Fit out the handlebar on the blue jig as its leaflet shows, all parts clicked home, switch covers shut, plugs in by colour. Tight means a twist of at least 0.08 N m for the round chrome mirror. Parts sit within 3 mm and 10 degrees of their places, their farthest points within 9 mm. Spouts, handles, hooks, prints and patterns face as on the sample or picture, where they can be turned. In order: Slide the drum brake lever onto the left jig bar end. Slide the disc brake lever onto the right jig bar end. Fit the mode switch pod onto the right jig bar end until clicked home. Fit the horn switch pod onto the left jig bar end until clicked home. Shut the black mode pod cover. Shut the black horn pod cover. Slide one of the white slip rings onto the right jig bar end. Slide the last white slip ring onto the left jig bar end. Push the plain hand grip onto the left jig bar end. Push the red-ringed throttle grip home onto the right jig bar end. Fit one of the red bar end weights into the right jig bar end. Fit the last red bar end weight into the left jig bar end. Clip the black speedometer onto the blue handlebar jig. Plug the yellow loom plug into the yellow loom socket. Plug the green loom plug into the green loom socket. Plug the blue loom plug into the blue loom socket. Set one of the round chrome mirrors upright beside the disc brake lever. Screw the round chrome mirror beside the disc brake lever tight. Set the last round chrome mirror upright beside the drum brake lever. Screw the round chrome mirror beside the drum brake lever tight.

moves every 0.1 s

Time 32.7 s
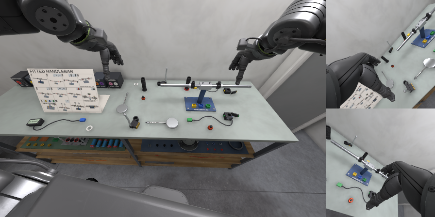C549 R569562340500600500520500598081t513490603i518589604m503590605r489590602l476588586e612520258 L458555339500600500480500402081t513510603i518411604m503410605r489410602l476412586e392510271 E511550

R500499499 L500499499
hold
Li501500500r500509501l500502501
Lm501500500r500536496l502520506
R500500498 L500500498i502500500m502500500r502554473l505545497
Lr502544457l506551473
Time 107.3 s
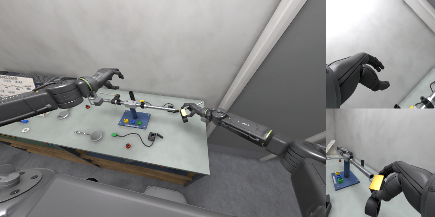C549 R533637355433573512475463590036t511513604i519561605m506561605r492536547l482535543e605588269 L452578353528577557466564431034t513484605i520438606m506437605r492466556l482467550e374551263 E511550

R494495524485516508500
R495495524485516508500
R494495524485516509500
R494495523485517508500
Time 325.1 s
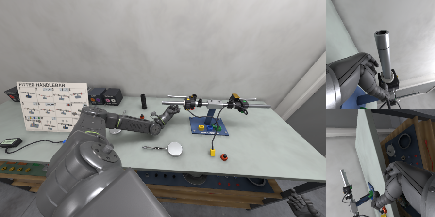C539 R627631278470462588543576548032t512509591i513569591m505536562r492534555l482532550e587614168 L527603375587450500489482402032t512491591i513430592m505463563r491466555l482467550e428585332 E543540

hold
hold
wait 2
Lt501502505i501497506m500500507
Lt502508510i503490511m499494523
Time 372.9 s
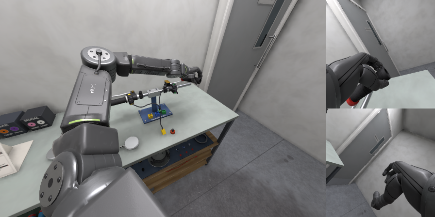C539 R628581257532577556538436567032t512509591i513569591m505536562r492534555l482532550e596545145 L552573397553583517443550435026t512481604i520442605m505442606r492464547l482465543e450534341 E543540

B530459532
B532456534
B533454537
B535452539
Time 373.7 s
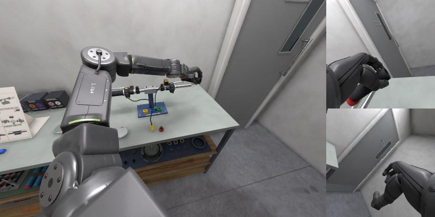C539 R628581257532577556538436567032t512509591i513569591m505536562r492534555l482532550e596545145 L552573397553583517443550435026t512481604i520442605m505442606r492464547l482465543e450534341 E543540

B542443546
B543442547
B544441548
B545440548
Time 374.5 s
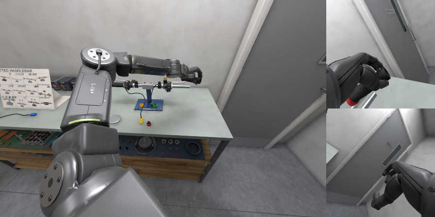C539 R628581257531577556538436567032t512509591i513569591m505536562r492534555l482532550e596545145 L552573397553583517443550435026t512481604i520442605m505442606r492464547l482465543e450534341 E543540

B546438550
B546438550
B546439549
B546440549
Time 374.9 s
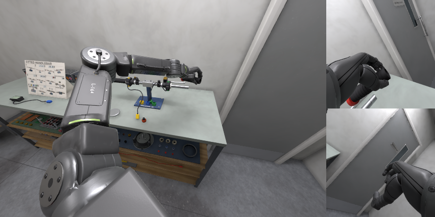C539 R628581257531577556538436567032t512509591i513569591m505536562r492534555l482532550e596545145 L552573397553583517443550435026t512481604i520442605m505442606r492464547l482465543e450534341 E543540

B545440548
B544441548
B543442547
B542444546
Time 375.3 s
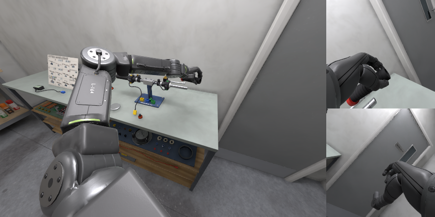C539 R628581257531577556538436567032t512509591i513569591m505536562r492534555l482532550e595545145 L552573397553583517443550435026t512481604i520442605m505442606r492464547l482465543e450534341 E543540

B540445544
B539447543
B538448541
B537450540
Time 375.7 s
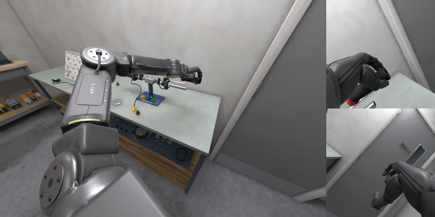C539 R628581257531577556538436567032t512509591i513569591m505536562r492534555l482532550e596545145 L552573397553583517443550435026t512481604i520442605m505442606r492464547l482465543e450534341 E543540

B535452538
B533455536
B531457534
B529459533
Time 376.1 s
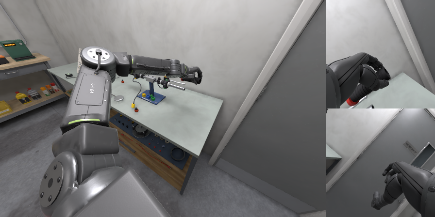C539 R628581257531577556538436567032t512509591i513569591m505536562r492534555l482532550e595545145 L552573397553583517443550435026t512481604i520442605m505442606r492464547l482465543e449534341 E543540

B527462531
B526465528
B524468525
B521471523
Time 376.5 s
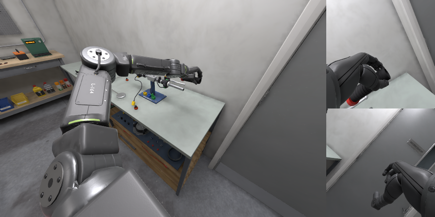C539 R628581257531577556538436567032t512509591i513569591m505536562r492534555l482532550e595545145 L552573397553583517443550435026t512481604i520442605m505442606r492464547l482465543e449534341 E543540

B518474521
B516477518
B514480516
B511483513
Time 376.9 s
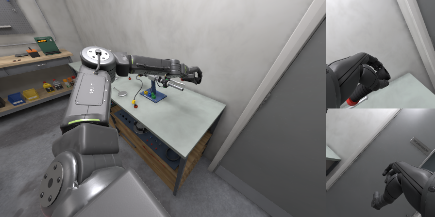C539 R628581257531577556538436567032t512509591i513569591m505536562r492534555l482532550e595545145 L552573397553583517443550435026t512481604i520442605m505442606r492464547l482465543e449534341 E543540

B509487510
B507491507
B504494505
hold
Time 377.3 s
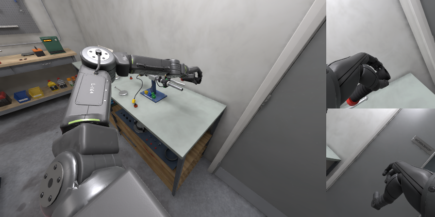C540 R628581257531577556538436567032t512509591i513569591m505536562r492534555l482532550e595545144 L552573397553583517443550435026t512481604i520442605m505442606r492464547l482465543e449534341 E543540

hold
hold
hold
hold
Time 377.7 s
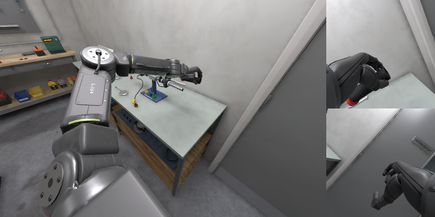C539 R628581257532577556538436567032t512509591i513569591m505536562r492534555l482532550e596545145 L552573397553583517443550435026t512481604i520442605m505442606r492464547l482465543e450534341 E543540

hold
hold
hold
L484492506498496497500
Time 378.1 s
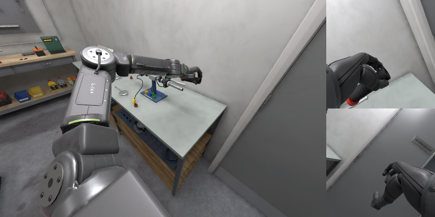C539 R628581257531577556538436567032t512509591i513569591m505536562r492534555l482532550e596545144 L552573397553583517443550435026t512481604i520442605m505442606r492464547l482465543e450534341 E543540

L469485514495492495500
L454478522493487492500
L445474526491485491500
L441472528491484491500
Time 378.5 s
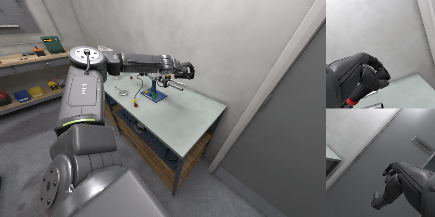C539 R628581257531577556538436567032t512509591i513569591m505536562r492534555l482532550e596545144 L540567403557580518455549425026t512481604i520442605m505442606r492464547l482465543e441534338 E543540

L440472528490484490500
L439474527490484490500
L438478525489484489500
L436482522488484488500
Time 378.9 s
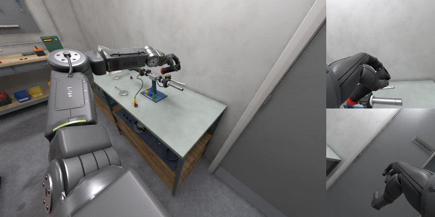C539 R628581257531577556538436567032t512509591i513569591m505536562r492534555l482532550e596545145 L520559413563575519476543413026t512481604i520442605m505442606r492464547l482465543e431535334 E543540

L435486519487485487500
L435492515486485486500
L436498511486487485500
L440504507486488485500
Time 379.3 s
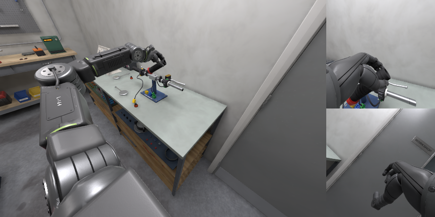C539 R628581257531577556538436567032t512509591i513569591m505536562r492534555l482532550e596545144 L499555419571568519497530405026t512481604i520442605m505442606r492464547l482465543e421545331 E543540

L444510503485489484500m500516492
L453519497484491483500
L462528491484494483500e486554487
L479539484485498483500
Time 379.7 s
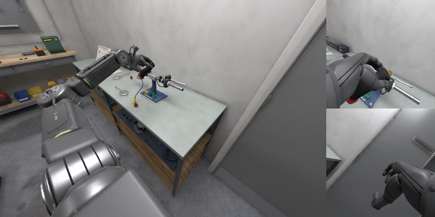C539 R628581257531577556538436567032t512509591i513569591m505536562r492534555l482532550e596545145 L483560420581556516511511401026t511481604i520442605m506442605r492464547l482465543e414562327 E543540

L496547479487502485500
L517550476491507488500
L533548474495510492500
L546543475499513497500t506468487
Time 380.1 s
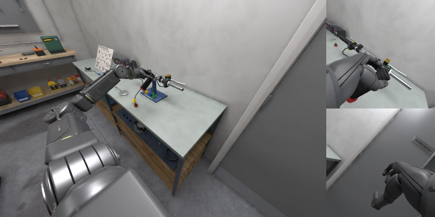C539 R628581257532577556538436567032t512509591i513569591m505536562r492534555l482532550e596545145 L486576412589545505507498400026t511481604i520442605m506442605r492464547l482465543e413576323 E543540

L553538476502514500500
L558533478506515504500
L559530479508515506500
L558525481512515509500
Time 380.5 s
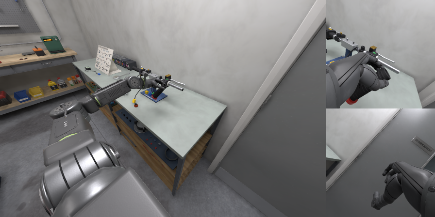C539 R628581257532577555538436567032t512509591i513569591m505536562r492534555l482532550e596545145 L505589404588547492490502400026t512481604i520442605m506442605r492464547l482465543e416574327 E543540

L558522482514515510500
L558518483516515512500
L557514485517514512500
L554509485518512512500
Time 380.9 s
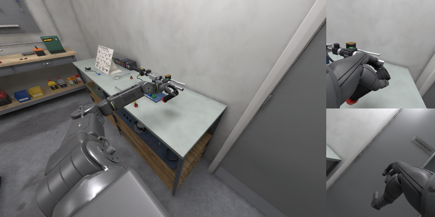C539 R628581257532577555538436567032t512509591i513569591m505536562r492534555l482532550e596545144 L524596398580559487473516405026t512481604i520442605m506442605r492464547l482465543e427584332 E543540

L552507485519511512500
L551504483520509512500
L550502482520508512500
L550500480520507512500
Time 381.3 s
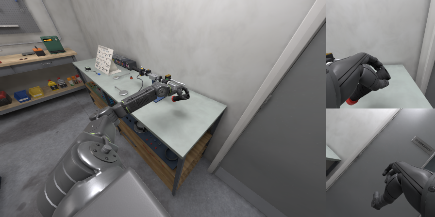C539 R628581257532577555538436567032t512509591i513569591m505536562r492534555l482532550e596545144 L541599393569572493459532415026t513481604i520442605m506442605r492464547l482465543e439590335 E543540

L549498479520506512500
L548496480521506512500
L544495483521505512500
L531495493519505511500
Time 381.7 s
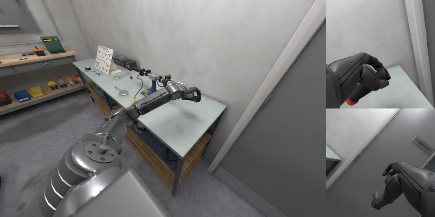C539 R628581257532577555538436567032t512509591i513569591m505536562r492534555l482532550e596545144 L556599387559581506448544427026t513481604i520442605m506442605r492464547l482465543e452593337 E543540

L515496504516504509500
L496498515
L484499520505501502500
L483499516
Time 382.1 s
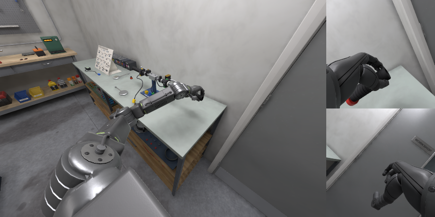C539 R628581257531577556538436567032t512509591i513569591m505536562r492534555l482532550e595545144 L558598391553584516441549436026t513481604i520442605m506442605r492464547l482465543e455592338 E543540

L489499509501500500500
hold
hold
hold
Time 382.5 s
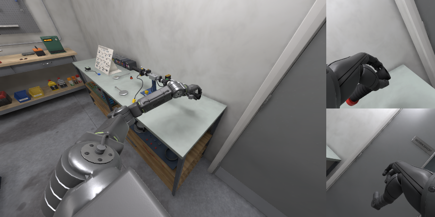C539 R628581257531577556538436567032t512509591i513569591m505536562r492534555l482532550e596545144 L556598393553583517441550436026t513481604i520442605m506442605r492464547l482465543e454591339 E543540

hold
L499499499502500502500
L500498499505499504500
L500498499506499506500
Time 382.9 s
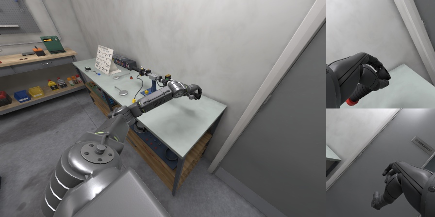C539 R628581257531577556538436567032t512509591i513569591m505536562r492534555l482532550e596545144 L556598393550584519440550437026t513481604i520442605m506442605r492464547l482465543e454591339 E543540

L498498500505499505500
L496499502504500504500
L494499504
L494499505501500501500
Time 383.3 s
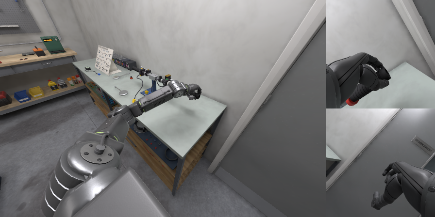C539 R628581257531577556538436567032t512509591i513569591m505536562r492534555l482532550e596545144 L555598394547585523438550439026t513481604i520442605m506442605r492464547l482465543e454590339 E543540

L493499505
L494499504i497517495m499515494
L494499504
L494499504
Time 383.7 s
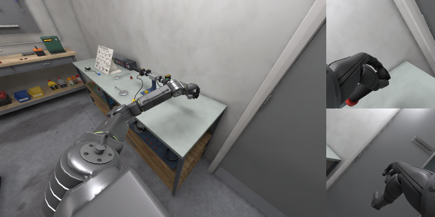C539 R628581257531577556538436567032t512509591i513569591m505536562r492534555l482532550e596545144 L553598396547585523438550439026t513481604i519442605m506442605r492464547l482465543e453590339 E543540

L493499505
L494499504
hold
hold
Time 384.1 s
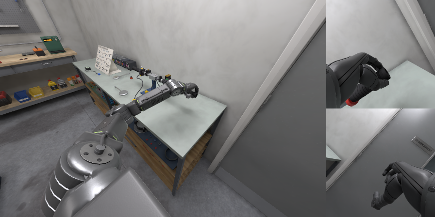C539 R628581257531577556538436567032t512509591i513569591m505536562r492534555l482532550e596545144 L552598398547585523438550439026t513480604i519442605m506442605r492464547l482465543e452589339 E543540

hold
hold
L489499509
L479499519
L470499528
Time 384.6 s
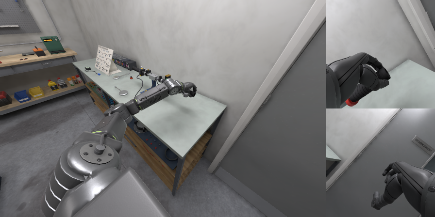C539 R628581257531577556538436567032t512509591i513569591m505536562r492534555l482532550e595545145 L548598401546586523438550439026t513480604i519442605m506442605r492464547l482465543e451588340 E543540

L466499531
L466499532
L467499531
L472499526
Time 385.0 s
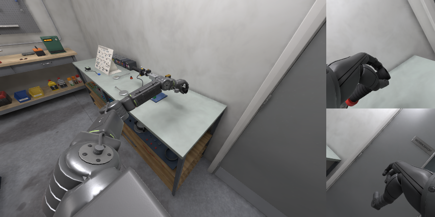C539 R628581257531577556538436567032t512509591i513569591m505536562r492534555l482532550e596545145 L538598412547585523438550439026t513481604i519442605m506442605r492464547l482465543e447584340 E543540

L478499520501499500500
L486499512
hold
hold
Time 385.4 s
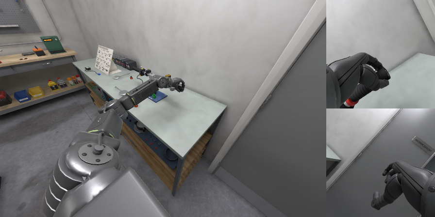C539 R628581257531577556538436567032t512509591i513569591m505536562r492534555l482532550e596545144 L534598416546585524439550439026t513481604i519442605m506442605r492464547l482465543e446583340 E543540

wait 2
L499499500t504460479i498522492m499521490
L498499502t505458477i498524491m499522489
L496499503
L495499504t505457477m495522490
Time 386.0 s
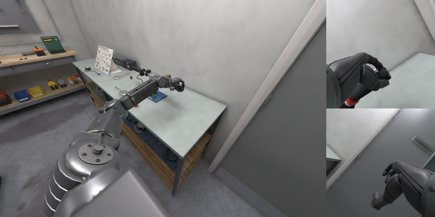C539 R628581257531577556538436567032t512509591i513569591m505536562r492534555l482532550e596545144 L533598417546585524439550439026t514481604i520443605m511442605r492464547l482465543e447583340 E543540

L494499504
L493499505
L491499507
L490500509m504522488
